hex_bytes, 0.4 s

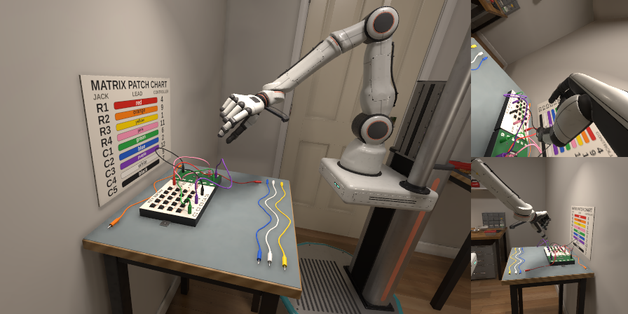R -14 193 742, -60 77 -21, -28 -44 -85, 47, tips 21 19 176, 21 113 178, 9 62 105, -14 57 94, -30 56 84. Base. Camera 413, 3 34 94, 100 -9 0

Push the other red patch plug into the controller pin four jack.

A1D50B7A1831D89705A80800800800800800800800800800800800800800800800800800800
